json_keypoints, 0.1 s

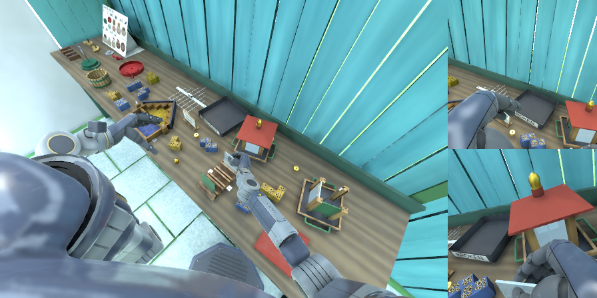R 522 136 937, 32 76 -57, 91 -41 -4, 0, tips 16 43 122, 22 57 124, 4 57 123, -12 60 122, -28 76 109. L 368 344 1207, 35 -59 -73, -92 -37 -14, 96, tips 15 12 123, 21 -106 124, 4 -106 125, -13 -107 122, -28 -104 102. Base. Head 19 56. Camera 100 25 1650, 53 18 -83, 32 -95 0
{"right": {"points": [484.4, 45.2, 1005.4, 513.4, 140.5, 937.8, 531.6, 132.3, 937.0], "thumb": [16.5, 42.6, 121.5], "index": [21.9, 57.2, 124.0], "middle": [3.9, 57.0, 122.7], "ring": [-12.4, 60.4, 121.9], "little": [-27.9, 75.7, 109.2]}, "left": {"points": [325.7, 414.7, 1294.4, 314.3, 322.8, 1198.5, 420.8, 365.7, 1214.8], "thumb": [15.0, 12.0, 123.1], "index": [21.1, -105.6, 124.2], "middle": [4.0, -106.2, 125.3], "ring": [-12.6, -106.9, 121.5], "little": [-28.2, -104.4, 102.2]}, "base": [0.0, 0.0, 0.000], "head": [0.331, 0.970]}

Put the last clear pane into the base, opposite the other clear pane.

{"right": {"points": [484.6, 45.1, 1009.6, 513.5, 140.4, 942.0, 531.7, 132.2, 941.1], "thumb": [17.5, 53.6, 116.9], "index": [21.7, 52.3, 122.3], "middle": [4.3, 52.4, 120.2], "ring": [-12.5, 60.3, 121.9], "little": [-27.9, 76.2, 109.1]}, "left": {"points": [325.6, 414.6, 1294.4, 314.2, 322.8, 1198.4, 420.7, 365.7, 1214.9]}}
